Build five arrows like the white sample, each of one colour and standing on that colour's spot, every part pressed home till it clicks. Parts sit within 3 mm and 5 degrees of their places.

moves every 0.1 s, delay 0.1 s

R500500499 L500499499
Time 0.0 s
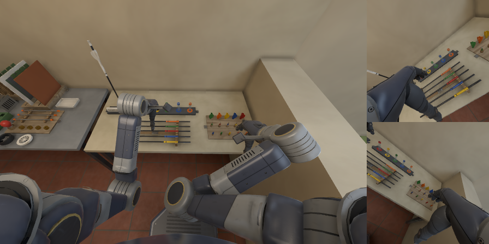C554 R556621317500600500504500600096t515488623i521606624m504606625r487607622l472604602e500611266 L465631354500600500496500400096t515512623i521394624m504394625r487393622l472396602e449632273

Re508509497
Re522523493
R501499499e532530490
Re535528490
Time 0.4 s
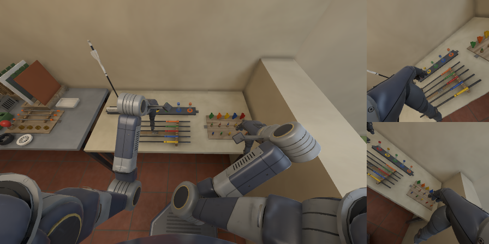C554 R556621317500600500504500600096t515488623i521606624m504606625r487607622l472604602e505616265 L465631354500600500496500400096t515512623i521394624m504394625r487393622l472396602e449632273

Re535525490
Re535522491
Re534518491
Re532515492
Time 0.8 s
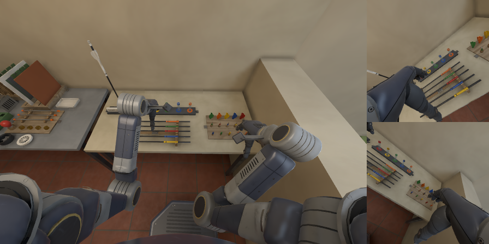C554 R556621317500600500504500600096t515488623i521606624m504606625r487607622l472604602e524629259 L465631354500600500496500400096t515512623i521394624m504394625r487393622l472396602e449632273

Re530512493
Re527510494
Re524507495
Re521506496
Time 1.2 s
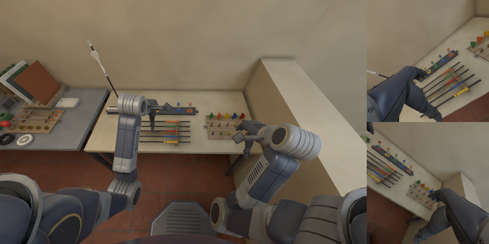C554 R556621317500600500504500600096t515488623i521606624m504606625r487607622l472604602e533633257 L465631354500600500496500400096t515512623i521394624m504394625r487393622l472396602e449632273

Re518504497
Re515503497
R500500499
hold
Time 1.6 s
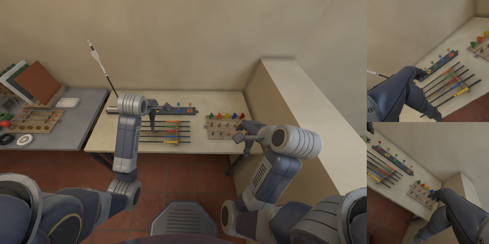C554 R556621317500600500504500600096t515488623i521606624m504606625r487607622l472604602e542634255 L465631354500600500496500400096t515512623i521394624m504394625r487393622l472396602e449632273

L500500499
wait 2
B501499499
B508494494
B521486485
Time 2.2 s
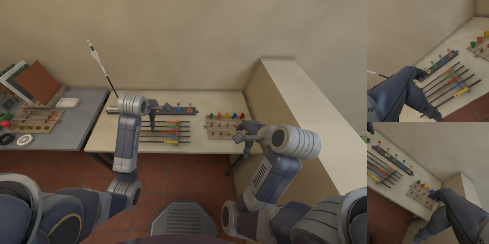C554 R556621317500600500504500600096t515488623i521606624m504606625r487607622l472604602e542635255 L465631354500600500496500400096t515512623i521394624m504394625r487393622l472396602e449632273

B533478476
B541472469
B543469467
B541471469
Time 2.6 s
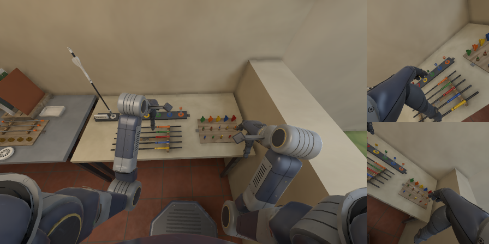C554 R556621318500600500504500600096t515488623i521606624m504606625r487607622l472604602e543635256 L466631355500600500496500400096t515512623i521394624m504394625r487393622l472396602e450632274

B533477475
B522485484
B508494493
hold
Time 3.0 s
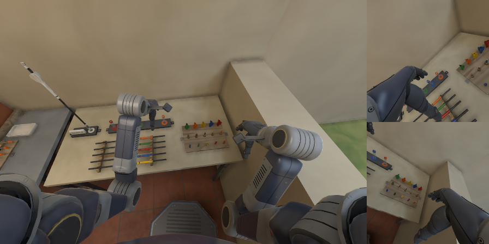C554 R555621316499600500504501600096t515488623i521606624m504606625r487607622l472604602e541634253 L464631353500600500496500400096t515512623i521394624m504394625r487393622l472396602e447632271

hold
hold
hold
hold
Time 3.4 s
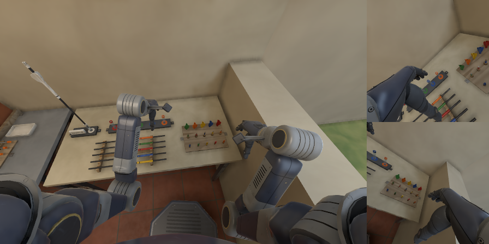C554 R556621318500600500504500600096t515488623i521606624m504606625r487607622l472604602e543635256 L465631354500600500496500400096t515512623i521394624m504394625r487393622l472396602e450632274

hold
hold
hold
hold
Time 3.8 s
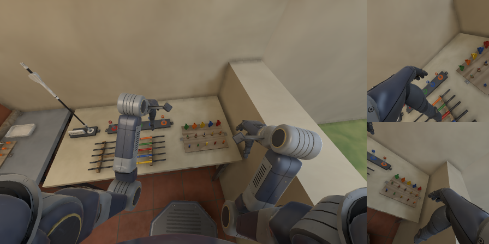C554 R556621317500600500504500600096t515488623i521606624m504606625r487607622l472604602e542634255 L465631354500600500496500400096t515512623i521394624m504394625r487393622l472396602e449632273

hold
R500505500e500505501 L500505500e500504501
R500511500e500511501 L500511500e500511501
R500514499e499514502 L500513499e500514501
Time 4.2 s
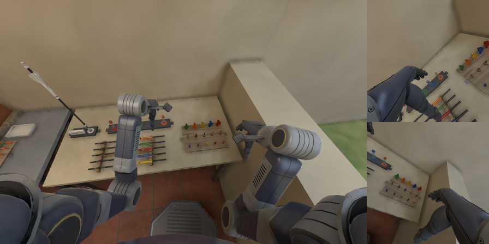C554 R556621317500600500504500600096t515488623i521606624m504606625r487607622l472604602e542635255 L465631354500600500496500400096t515512623i521394624m504394625r487393622l472396602e449632273

R500510498e499511502 L500509499e500511501
hold
hold
hold
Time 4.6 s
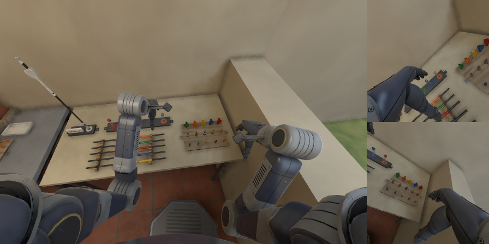C554 R556621317500600500504500600096t515488623i521606624m504606625r487607622l472604602e542634255 L465631354500600500496500400096t515512623i521394624m504394625r487393622l472396602e449632273

hold
hold
L500500499
Li501500500r500516501l500505502
Li502500500m501500500r500543492l502529507
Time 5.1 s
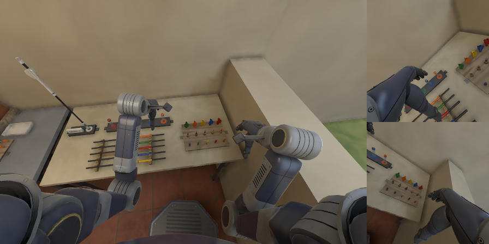C554 R556621317500600500504500600096t515488623i521606624m504606625r487607622l472604602e542635255 L465631354500600500496500400096t515512623i521394624m504394625r487393622l472396602e449632273

Lm502500500r502563465l506558491
Li502500500r503549448l507559464
Lr502523457l505534455
Lr501504479l501508467
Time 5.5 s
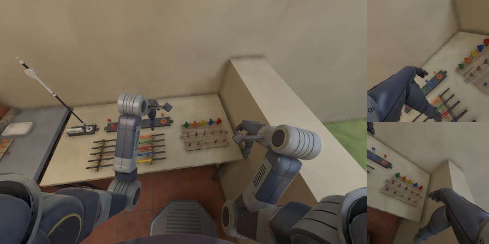C554 R556621317500600500504500600096t515488623i521606624m504606625r487607622l472604602e542635255 L465631354500600500496500400096t515512623i523395624m506394625r489457591l477453595e449632273

Ll500499486
Lr500500498
Rt511507502i500505498m500502500 Lr500499496l501500497
Rt543533499i502515493m500510498r499506498l499501499
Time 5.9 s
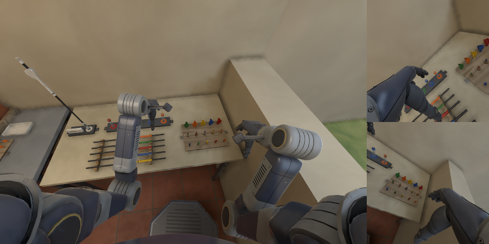C554 R556621317500600500504500600096t515488623i521606624m504606625r487607622l472604602e542635255 L465631354500600500496500400096t515512623i524395624m506394625r490460570l479461561e449632273

Rt559563483i504530481m500524494r498514495l496506496 Lr500500498l500500499
Rt546586463i505529479m500538483r497528485l492513489
Rt502587452i504524478m500535480r496530480l490515487
Rt484557466i502514485m501517488l492513487
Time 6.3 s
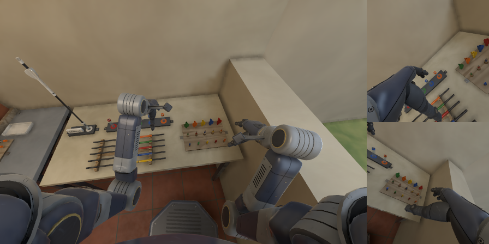C554 R556621317500600500504500600072t576544610i525631610m504631619r486622616l469608600e542635255 L465631354500600500496500400096t515512623i524395624m506394625r490460566l479461560e449632273

Rt481527484i501506493m501509491r498511489l495508492
Rt490508496i501503496r499505495
R500499500t493504499i500500499m500504496l499503496 L499500499t500498501i500504501m500502500
R500496504501499500500i500500499r500501499l499502497 L493504499500500502500t500490501i500514501m500511500
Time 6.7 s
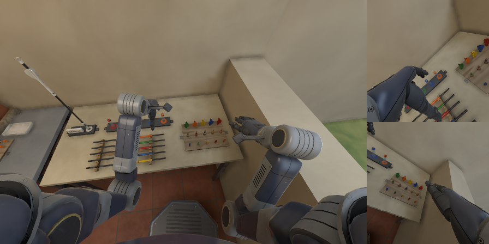C554 R556621317500600500504500600030t560601576i526641600m505652603r483644598l461620589e542635255 L465631354500600500496500400096t515512623i524395624m506394625r490460566l479461560e449632273

R500491510503498500500l499502497 L486509500500499505500t500489501i500514501m500512500
R500485517504497501500t501500500i501504495 L476515501500498508500t500487501i500511500m500512500
R500480524506496501500t500501499l500501499 L467520501499498511500t500488500i500510500m500512500
R500476529507496501500 L462524502499497513500t500488500i500511500m500512500
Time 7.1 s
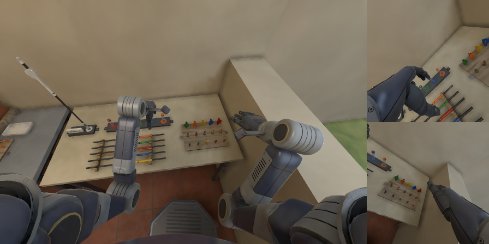C554 R556617322499600503501497600028t556603575i526639603m505653602r482645597l460623585e539633262 L459635355493600500497499400078t515501624i524409626m506406625r490460566l479461560e448633271

R500474531507495501500t498501499 L460526502500497514500t500488500i500511500m500512500
R501473532508495501500t501500500i500503496 L458526501500498515500t500488500i500511500m500512500
R501472533509495501500t501500500 L458526501500498515500t500489500i500512500m500512500
R501472533508495501500t501500500 L459527502500497514500t500491500i500512500m500512500
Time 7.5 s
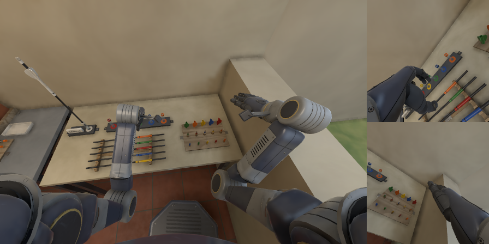C554 R556606336497599514494486599028t555604574i527641601m505653602r482645597l460623585e536626279 L440646356473596498501498400050t515486625i524422626m506420625r490460566l479461560e446634264

R501473533508495501500 L459527502499497514500t500491500i500506500m500507500
R501473533509495501500e498480525 L458527502499497515500t500492500i500504500m500505500
R500473533509494501500t499500500e498480523 L458527502500497515500t500496500m500504500
R500473532508494501500 L458527501500497514500t500499499i500503499m500501499
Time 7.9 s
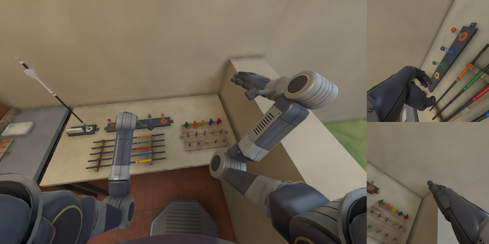C554 R556594352494597525487474596028t556604574i526641601m505653602r482645597l460623585e535617292 L421658357453588495506497400028t515475625i524433626m506432625r490460566l479461560e445635260

R501473532508495501500 L459527501500497514500t501487497i499508498m500507498r500499498l500500499
R502473533509495501500 L459527502500498514500t500497499i500502499m500502499r500500499l501500500
R501473533509495501500 L461528503500498514500t501488497i499505499m500506499r500500498l500500499
R501476529508496501500 L469530502500498511500t499505501i500496501m501497501r500500501l500500501
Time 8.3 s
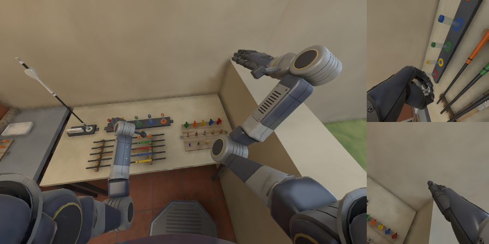C554 R557582367490593536479463590028t555604574i526641601m505653602r482645597l460623585e536608302 L402670358435576492511498401013t516467623i523439624m506437624r490460565l479461559e445635259

R500479524506496501500 L479532501501499507500
R501484518505497501500 L489528500501499504500t499507502
R501489512504498501500 L497521499
R501494506 L500511499
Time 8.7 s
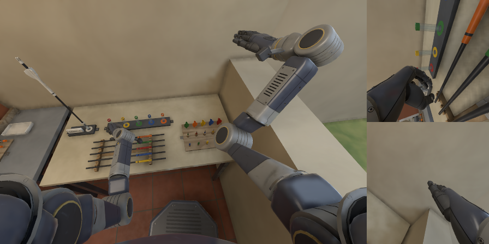C554 R557573379486589543474455585028t555604574i526641600m505653602r482645597l460623585e539600307 L392683358427568490513499401020t515471624i523435625m507435625r490460566l478461560e444635261

hold
hold
R500499498
hold
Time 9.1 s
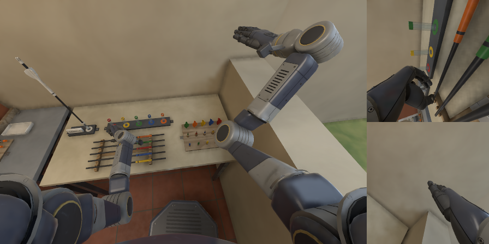C554 R557572381486588545473453584028t555604574i526641600m505653602r482645597l460623585e539599308 L391686358427567490513500401022t515472624i523435625m507434625r490460566l478461560e444635262

hold
hold
R501499498 L500498499
hold
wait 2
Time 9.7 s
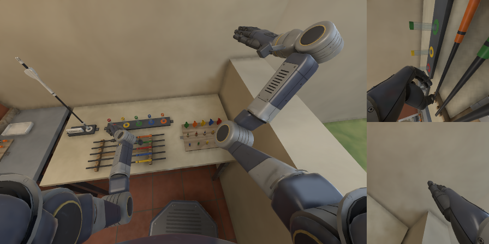C554 R557572381486588545474453584028t555604574i526641600m505653602r482645597l460623585e539599308 L391686358427567490513500401022t515472624i523435625m507434625r490460566l478461560e444635262

L501507499
L502514499
L502515500500501500500
L501513500
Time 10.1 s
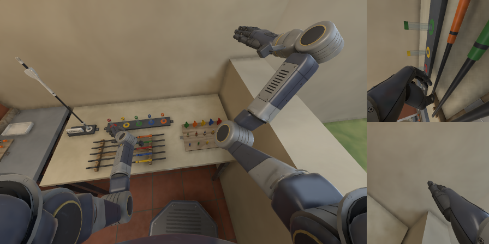C554 R557572381486588545474453584028t555604574i527641600m505653602r482645597l460623585e539599308 L392690358427567490513500401022t515472624i523435625m507434625r490460566l478461560e444634262

L500508499
hold
hold
hold
Lt500495500i500505500m500504500
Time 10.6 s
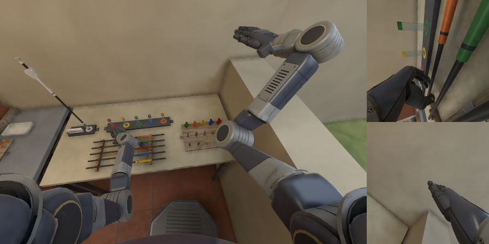C554 R557572381486588545474453584028t555604574i527641600m505653602r482645597l460623585e539599308 L392693359427567490513500401022t515472624i523435625m507434625r490460566l478461560e444634263

hold
Lt500495500i500505500m500505500
Lt500496500i500505500m500505500
Lt500496500i500505500m500505500
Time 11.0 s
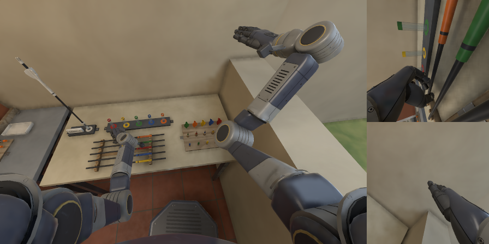C554 R557572381486588545474453584028t555604574i527641600m505653602r482645597l460623585e539599308 L392693359427567490513500401012t515467624i523440625m507439625r490460566l478461560e444634263

Lt500496500i500505500m500505500
Lt500496500i500505500m500505500
Lt500498500i500506500m500505500
Li500502499m499501499
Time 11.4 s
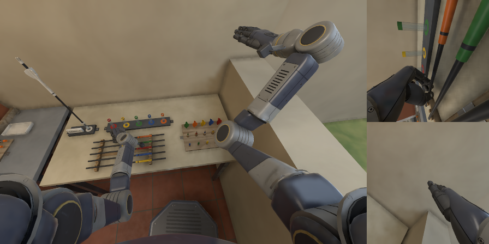C554 R557572381486588545474453584028t555604574i527641600m505653602r482645597l460623585e539599308 L392693359427567490513500401004t515464625i524445626m507444626r490460566l478461560e444634263

Lt501492497i499503498m499502498r500500498l501500499
Lt502487495i499504497m499503497r500500497l501500497
L500499499t502486495i499505498m500505498
Lt501488496i499506498r500500497l501500497
